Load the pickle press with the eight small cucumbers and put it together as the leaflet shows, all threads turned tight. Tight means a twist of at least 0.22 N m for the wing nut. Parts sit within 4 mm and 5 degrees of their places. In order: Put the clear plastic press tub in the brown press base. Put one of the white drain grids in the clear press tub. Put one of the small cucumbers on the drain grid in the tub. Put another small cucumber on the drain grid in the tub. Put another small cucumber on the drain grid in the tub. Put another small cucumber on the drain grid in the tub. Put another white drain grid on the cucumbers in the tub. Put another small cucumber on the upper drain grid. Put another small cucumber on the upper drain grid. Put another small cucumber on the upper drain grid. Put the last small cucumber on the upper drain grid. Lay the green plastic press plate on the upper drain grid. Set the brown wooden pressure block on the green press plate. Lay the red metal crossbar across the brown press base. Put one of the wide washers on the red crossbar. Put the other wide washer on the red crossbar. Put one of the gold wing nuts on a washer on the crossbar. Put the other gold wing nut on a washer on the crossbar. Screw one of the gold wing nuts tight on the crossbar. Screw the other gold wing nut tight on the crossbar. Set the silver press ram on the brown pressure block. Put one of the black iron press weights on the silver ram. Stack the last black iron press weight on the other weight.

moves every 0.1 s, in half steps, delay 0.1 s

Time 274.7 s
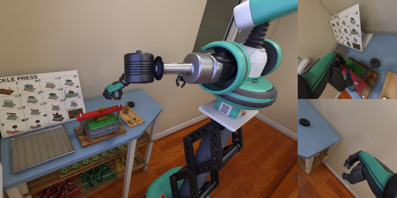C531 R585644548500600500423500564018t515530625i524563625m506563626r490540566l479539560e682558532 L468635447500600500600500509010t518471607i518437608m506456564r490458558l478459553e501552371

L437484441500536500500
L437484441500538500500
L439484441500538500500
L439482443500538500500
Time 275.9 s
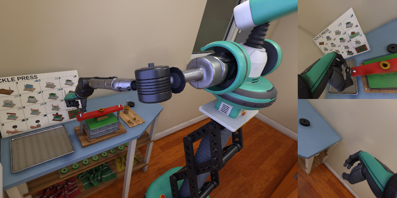C531 R585644548500600500423500564018t515530625i524563625m506563626r490540566l479539560e682558532 L434636417501600500581499442010t518471607i518437608m506456564r490458558l478459553e511553351

L500510498500500502500
hold
hold
hold
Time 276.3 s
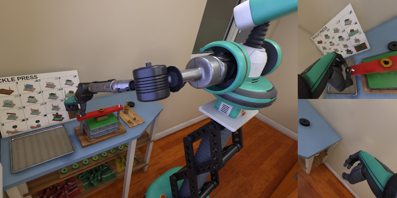C531 R585644548500600500423500564018t515530625i524563625m506563626r490540566l479539560e682558532 L434640416500600500581500442010t518471607i518437608m506456564r490458558l478459553e510553352

hold
L502500504
L504500508
L507500510
L507502510
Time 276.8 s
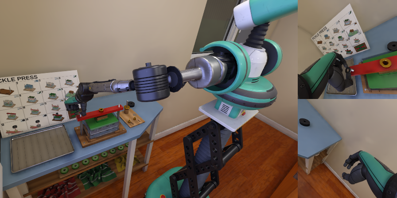C531 R585644548500600500423500564018t515530625i524563625m506563626r490540566l479539560e682558532 L434640417500600500581500442010t518471607i518437608m506456564r490458558l478459553e510553352

L504504508
L502504504
L500506500
L500510500
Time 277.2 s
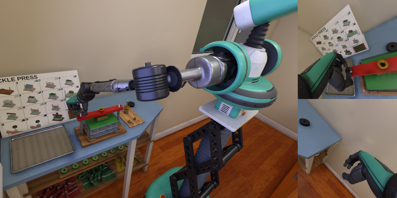C531 R585644548500600500423500564018t515530625i524563625m506563626r490540566l479539560e682558532 L435641419500600500581500442010t518471607i518437608m506456564r490458558l478459553e510553353

L500512500
L500510500
L500498500
L500496500
